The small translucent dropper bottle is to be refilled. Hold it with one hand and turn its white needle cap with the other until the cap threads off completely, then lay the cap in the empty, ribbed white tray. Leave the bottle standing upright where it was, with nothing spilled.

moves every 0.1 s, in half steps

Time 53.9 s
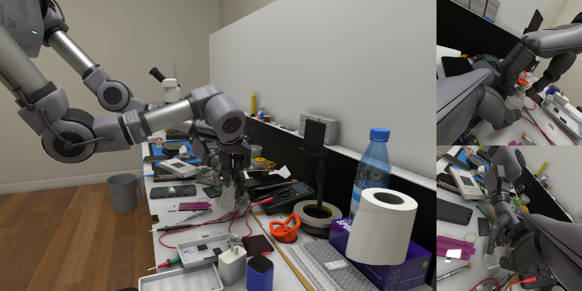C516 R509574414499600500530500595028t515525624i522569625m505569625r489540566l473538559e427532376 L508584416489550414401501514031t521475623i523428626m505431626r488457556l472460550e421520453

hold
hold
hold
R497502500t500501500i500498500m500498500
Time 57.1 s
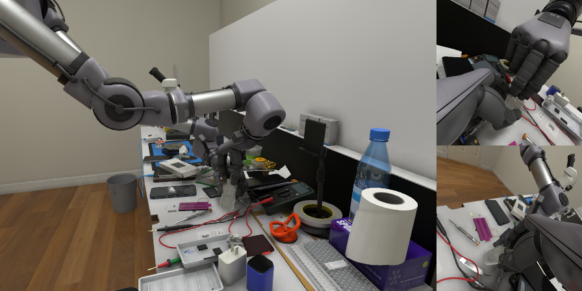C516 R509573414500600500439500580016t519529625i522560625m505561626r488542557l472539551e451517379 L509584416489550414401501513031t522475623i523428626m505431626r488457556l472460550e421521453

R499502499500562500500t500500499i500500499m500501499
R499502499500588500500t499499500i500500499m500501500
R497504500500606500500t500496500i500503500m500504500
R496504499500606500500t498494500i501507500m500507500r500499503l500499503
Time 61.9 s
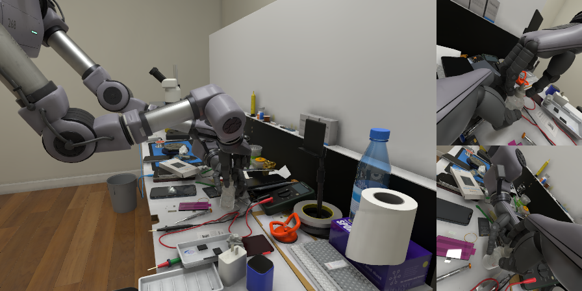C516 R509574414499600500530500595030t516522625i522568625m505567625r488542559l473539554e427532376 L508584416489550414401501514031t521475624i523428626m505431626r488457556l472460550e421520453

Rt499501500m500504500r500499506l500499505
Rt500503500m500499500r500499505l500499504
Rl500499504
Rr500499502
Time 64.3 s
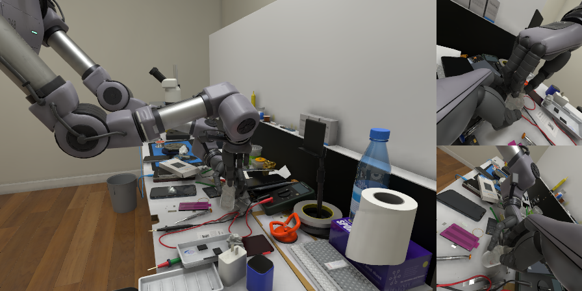C516 R509574414501600500490500599015t517530624i522561625m505558625r489540560l473538555e434529375 L508584416489550414401501514031t521475624i523428626m505431626r488457556l472460550e421521453

R499498499501400501500r500501497l500501498
R497498500500412503500t498511497m500498499l500501498
R497496500500428503500t496511497i499491497m500497499r500501498l500501498
R497496500500452500500m500499500l500501498
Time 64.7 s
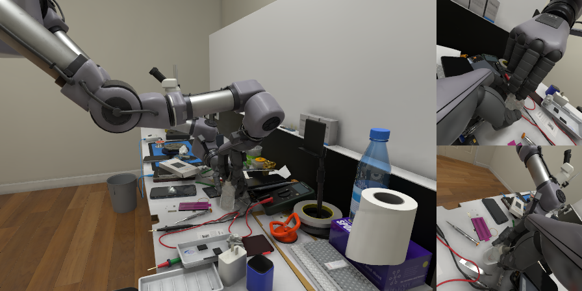C516 R510573414500600500437500578014t516530624i522562626m505556624r488541557l473539552e450518378 L508584416489550414401501514031t521476624i523428626m505431626r488457556l472460550e421521453

R497496500500476500500t497512496i499489496m500499499r500502499
Rt499514495m500498498l500501499
Rt499515495i499489496
hold
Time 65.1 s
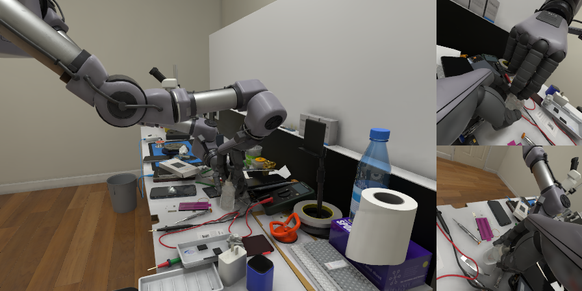C516 R509573414500600500433500574013t514530624i522562625m505556624r488543556l472540551e452515380 L508584416489550414401501514031t521476624i523428626m505431626r488457556l472460550e421521453

Rt500507498i500495498m500499499
R499500499500504500500t501499500i500499500m500500501
R499502499500510500500i500501500m500501500
R497504497500518500500t501499500m500501500
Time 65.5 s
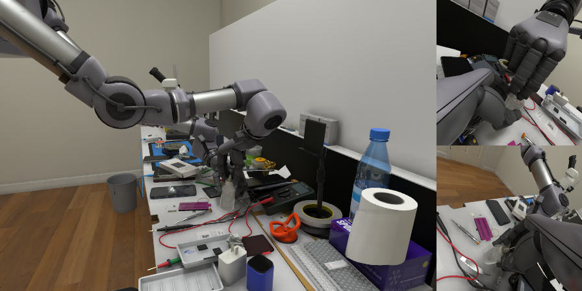C516 R510573414500600500436500577016t514529624i522563626m505557624r488543556l472540551e452516379 L508584416489550414401501514031t521475624i523428626m505431626r488457556l472460550e421521453

R496506499500534500500t501499500i500501500m500502500
R497506500500556500500i500501500
R497506500500580500500t501495500i500505500m500506500l500499501
R497504497500600500500t500493500i501506500m500513501r500498504l500499504 L492514500
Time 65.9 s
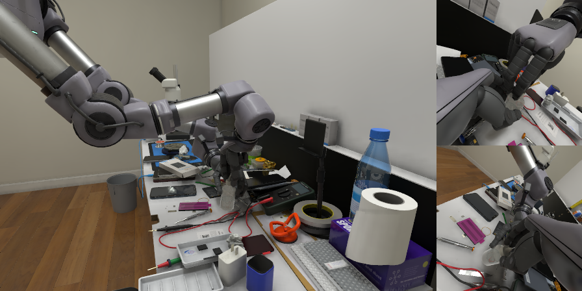C516 R510574414500600500476500597024t515525624i522566626m505561624r488543556l472539552e443524375 L508584416489550414401501514031t521475624i523428626m505431626r488457556l472460550e421521453

R497504497500602500500t500495500r500497506l501498505 L492516500
R497504500500590500500t500499500m500506501r500497507l500498505
R499502501501562499500t500502500r500499506l500499504 L490518501t500455478m500524489
R499500501501530499500l500500503
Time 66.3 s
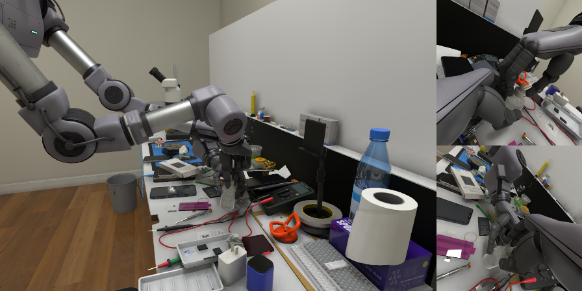C516 R509574414500600500530500595032t515523624i523570626m505570625r489540564l473537558e427532376 L508584416489549414401501514031t521476624i523428626m505432625r488457556l472460550e422520453

R499500499
R499500499l500500501
Rr500500501
L492512500t499475492i499515496m500512495
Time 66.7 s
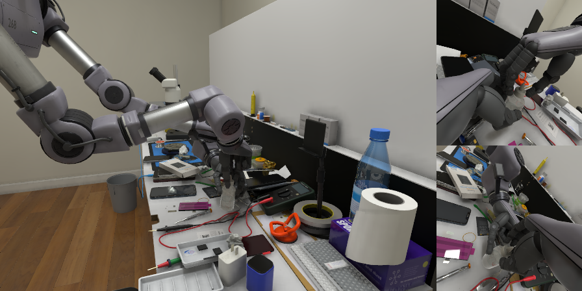C516 R509574414500600500531500595031t515524624i523570626m505570625r489540566l473537559e426533376 L509584416489549414401501514031t521476624i523429626m505432625r488457556l472460550e422520454

L493506499t501500500i500500501m500501500
L494500497t500501500i500499500m500499500
L494498497
L497496497i500499500m500499500
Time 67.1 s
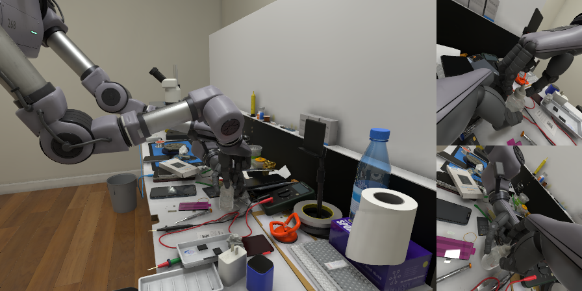C516 R509574414500600500531500595031t515524624i523570626m505570625r489540566l473537559e426533376 L508584416488550414401500514036t522479624i523427626m505430625r488457556l472460550e420521452

Lt500500499i500499500
Lt500503500i500495500m500496500
Lt497508500i501493500m500491500r500502505l500501504
Lt495507500i501494499r500503506l501503505
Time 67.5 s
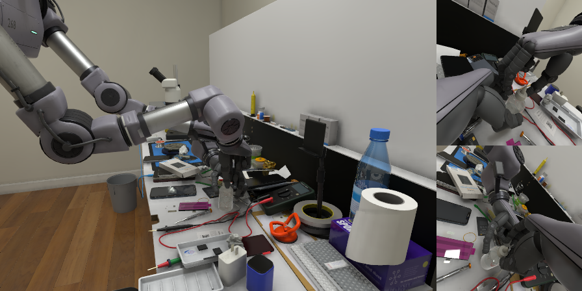C516 R509574414500600500531500595031t515524624i523570626m505570625r489540566l473537559e426533376 L507584415488550414401500514047t520484624i523421626m505423626r488459558l473461553e420522452

Lt495503500i500498499m500496499r500502507l501502506
Li500501500r500500505l500501505
Li500502500m500501500r500500504
Lt499499500i500502500l500500502
